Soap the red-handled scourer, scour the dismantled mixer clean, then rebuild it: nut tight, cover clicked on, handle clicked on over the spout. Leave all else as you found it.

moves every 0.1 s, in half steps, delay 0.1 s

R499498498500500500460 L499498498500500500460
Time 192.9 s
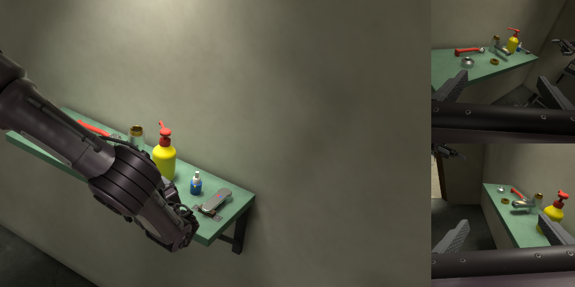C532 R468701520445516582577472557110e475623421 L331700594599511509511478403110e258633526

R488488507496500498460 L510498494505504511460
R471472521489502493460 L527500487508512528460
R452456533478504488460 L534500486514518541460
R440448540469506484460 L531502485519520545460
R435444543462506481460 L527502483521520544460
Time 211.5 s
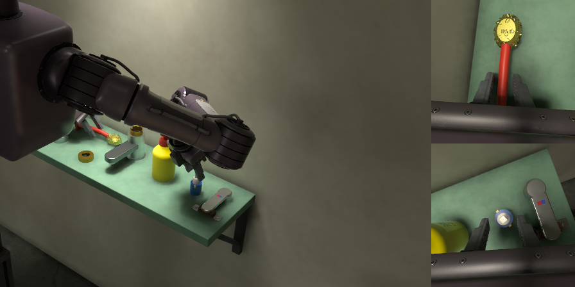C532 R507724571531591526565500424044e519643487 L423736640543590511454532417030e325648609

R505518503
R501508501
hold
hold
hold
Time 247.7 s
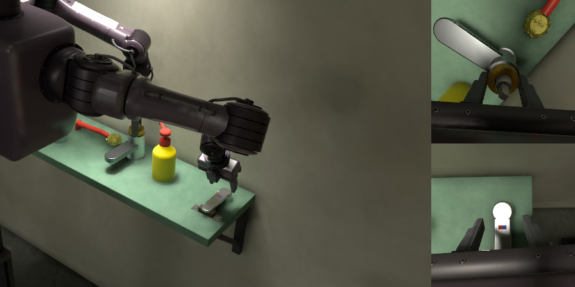C532 R527726563521590537587500451060e523624471 L458717616501600500507500600047e390615615

hold
hold
hold
hold
L496498498500548500500
L496498498500588500510e515476492
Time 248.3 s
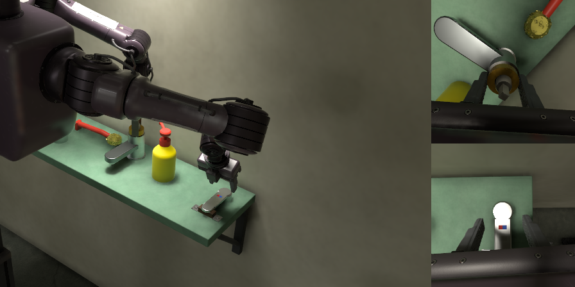C532 R527725563521590537587500451060e523624471 L458717616501600500507500600047e390616615

L496498498500566500509
L499498499500526500500
hold
L497498500
hold
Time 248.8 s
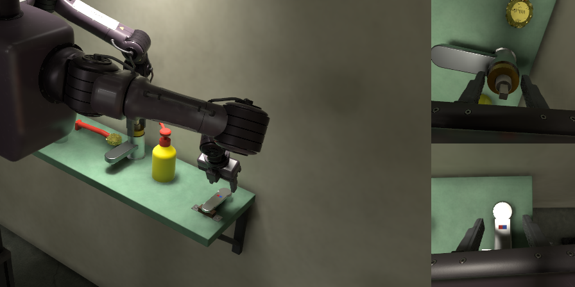C532 R527725563521590537587500451060e523624471 L458717615501600500544500590056e392612614

hold
hold
L496498498
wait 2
L489474502
L477450504500502500516
L454446511501508501500
L427460517503516503500
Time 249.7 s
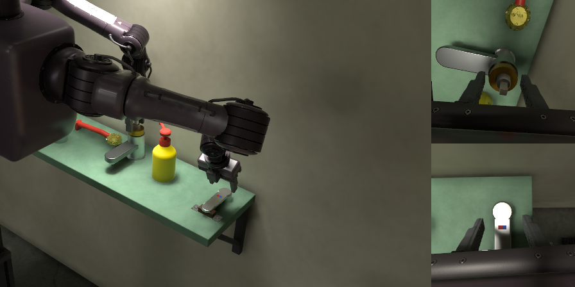C532 R527726563521590537587500451060e523624471 L456712616501600500545500589056e388609616

L408480523504536507500e447466515
L398500524508554512500e453466510
L400516519512566513500
L403528514515572514500
L406536511518576511500e445516514
